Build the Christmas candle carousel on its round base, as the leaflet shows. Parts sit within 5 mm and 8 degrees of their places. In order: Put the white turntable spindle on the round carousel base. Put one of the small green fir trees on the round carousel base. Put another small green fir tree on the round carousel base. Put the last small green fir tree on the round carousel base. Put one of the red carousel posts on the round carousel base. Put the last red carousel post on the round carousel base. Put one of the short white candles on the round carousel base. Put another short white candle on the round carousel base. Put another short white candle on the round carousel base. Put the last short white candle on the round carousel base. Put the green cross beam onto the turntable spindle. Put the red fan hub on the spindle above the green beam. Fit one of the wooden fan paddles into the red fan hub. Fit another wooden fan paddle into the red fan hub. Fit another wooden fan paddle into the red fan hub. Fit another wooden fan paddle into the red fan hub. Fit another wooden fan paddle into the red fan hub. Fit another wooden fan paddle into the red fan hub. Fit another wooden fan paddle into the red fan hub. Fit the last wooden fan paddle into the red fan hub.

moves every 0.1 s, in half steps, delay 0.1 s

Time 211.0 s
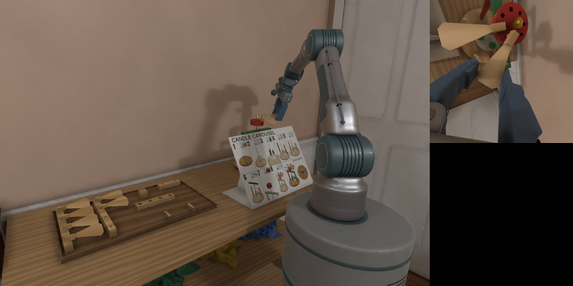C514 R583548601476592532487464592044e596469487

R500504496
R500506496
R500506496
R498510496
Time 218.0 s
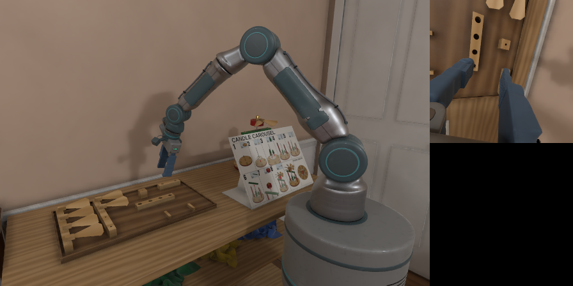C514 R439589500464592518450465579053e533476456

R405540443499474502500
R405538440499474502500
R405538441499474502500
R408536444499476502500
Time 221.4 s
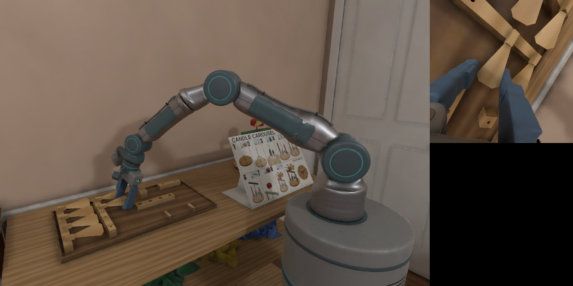C514 R405613479461592505427465559044e508504453

R501458499
R513436507
R535430522501504501500
R561436540501508501500
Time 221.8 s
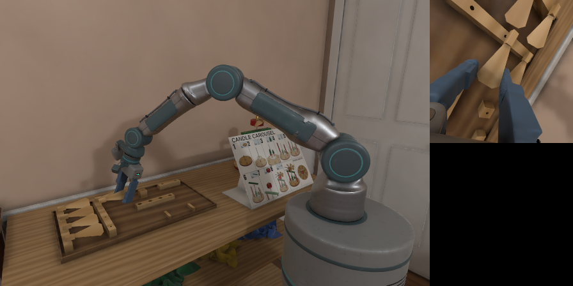C514 R408603481460591506428465560044e513497453

R582444553500510500500
R593452561500510500500
R594456562501512498500
R594456562501512498500
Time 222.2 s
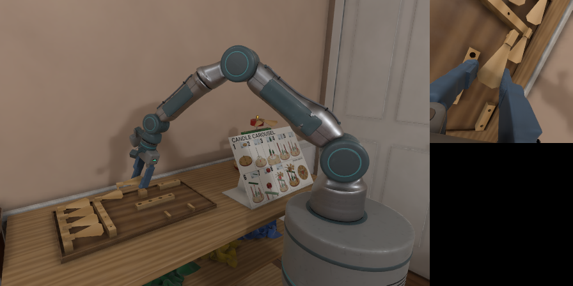C514 R425593492460591509433464565044e525483456

R594456561501512498500
R596456562501512498500
R596456562501512498500
R595456563501512498500
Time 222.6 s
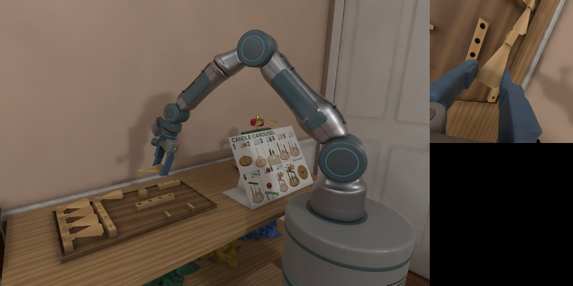C514 R443585504461591513439464570044e538473459

R594456564503512499500
R594456564503512499500
R594454561503512499500
R593454563500512500500
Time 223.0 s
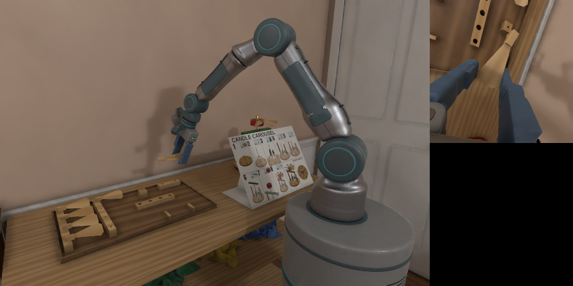C514 R462577517462591517445463575044e551466460

R595456563500512500500
R596458563501512498500
R594456562503512499500
R595456562503512499500
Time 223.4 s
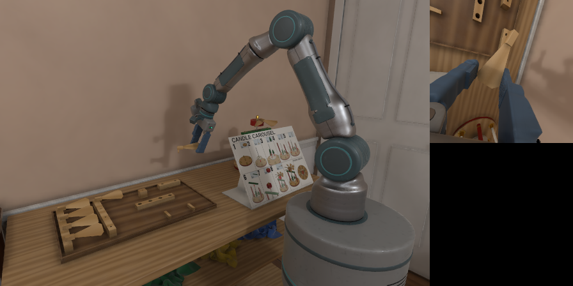C514 R481569530463591520451462579044e562461460

R595456562501512498500
R595456563501512498500
R594456563501512498500
R594456563503512499500
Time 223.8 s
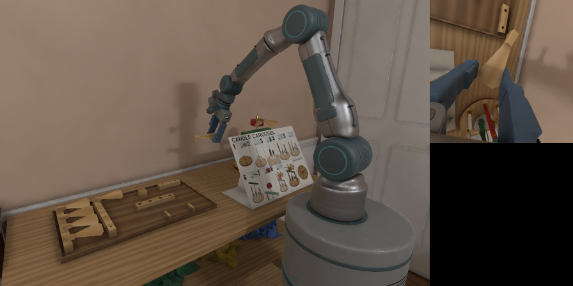C514 R499560542465591523457462582044e572458459

R595456563503512499500
R595458562503512499500
R594458562502512501500
R593456561502512501500
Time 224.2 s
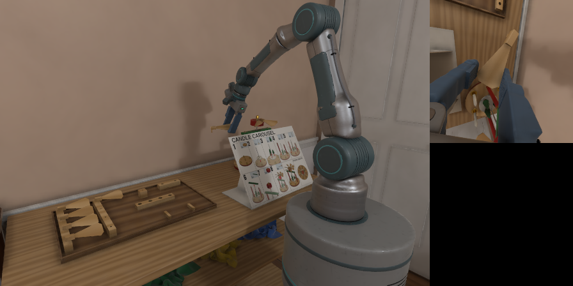C514 R518552555467590527464461585044e579457459

R594456561502512499500
R593458561500512498500
R593458561500512498500
R594456563502512498500
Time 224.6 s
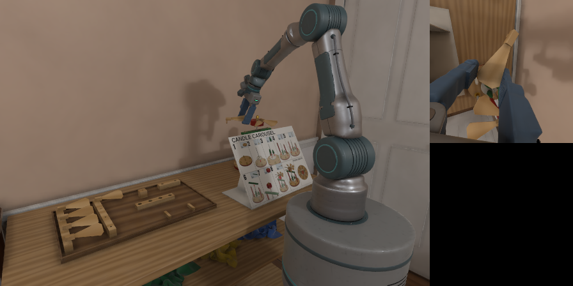C514 R537544567469590530471461588044e584457462

R593456561502512498500
R592458560502512498500
R593458560502512498500
R594458561502512500500
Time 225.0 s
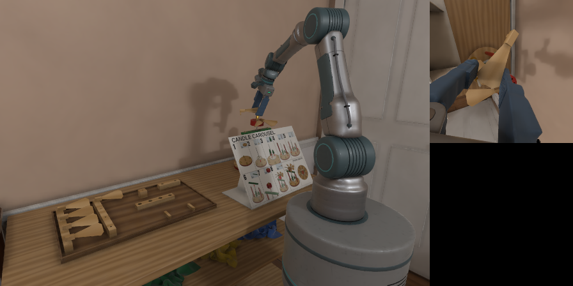C514 R556536580472590533478461589044e588458467

R595458561502512500500
R594470563502512498500
R595486563502512498500
R583518554502512498500
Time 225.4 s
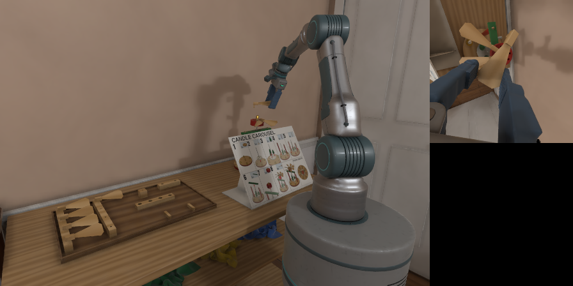C514 R575530593475590535485460591044e593462476

R564556538502510500500
R536578522
R514574506
R502550498
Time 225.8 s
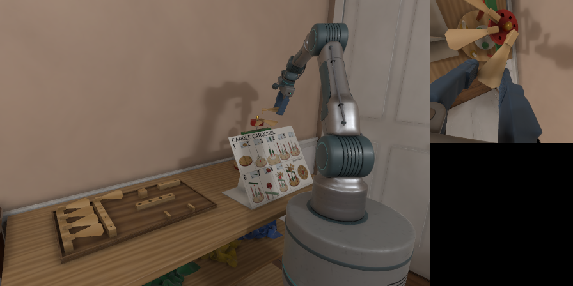C514 R585543599476590537489460591044e596466482

R498522494
hold
hold
hold
hold
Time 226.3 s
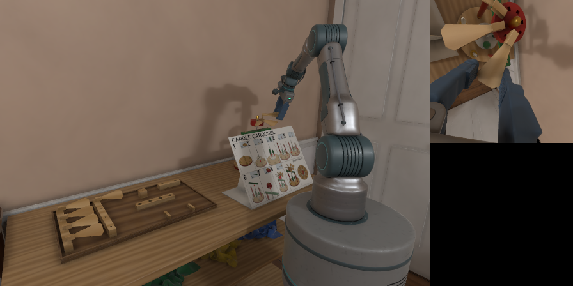C514 R584546599476590537489460591044e596466483

hold
R498498496
R496498494
hold
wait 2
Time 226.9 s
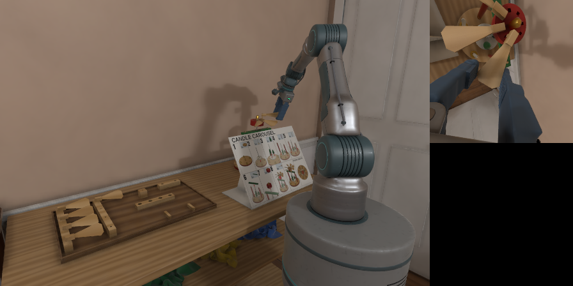C514 R584546598476590537489460591044e596466482

R498500498500498500500
R498502500500496498500
R496504502500494498500
R496504502498494500500
hold
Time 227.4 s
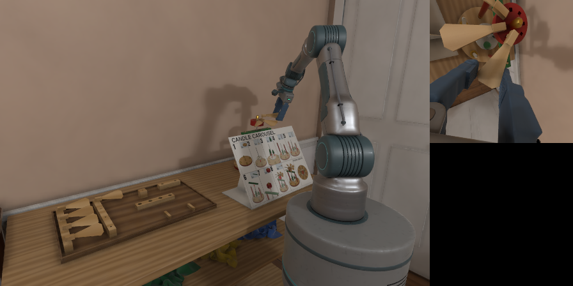C514 R583548599476590535486460591044e596467484

hold
hold
R500496498
hold
